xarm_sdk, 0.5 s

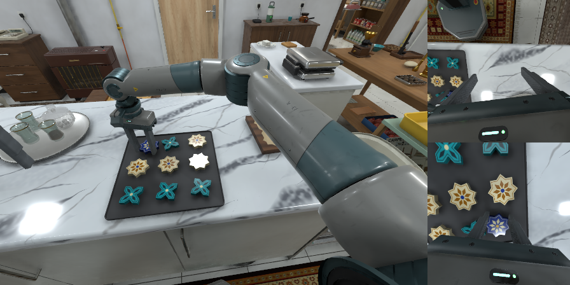R 645 89 930, 0 0 -100, 45 89 0, 54. L 503 379 1102, 0 0 -100, 0 100 0, 128. Base. Head -17 44. Camera 135 -21 1414, 68 -21 -70, -29 -96 0
right.set_servo_cartesian([645.1, 88.7, 930.2, -180.0, -0.3, 153.0])
right.set_gripper_position(362)
left.set_servo_cartesian([502.9, 379.1, 1101.5, -179.9, -0.1, 180.0])
left.set_gripper_position(850)
base.move(0.0, 0.0, 0.0)
head.move(-17.0, 44.1)

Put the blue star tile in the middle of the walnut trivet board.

right.set_servo_cartesian([637.9, 12.8, 979.5, -180.1, 0.1, 149.5])
right.set_gripper_position(290)
left.set_servo_cartesian([502.6, 379.0, 1101.7, -179.8, -0.1, 180.0])
base.move(0.0, 0.1, 0.0)
head.move(-16.9, 44.1)
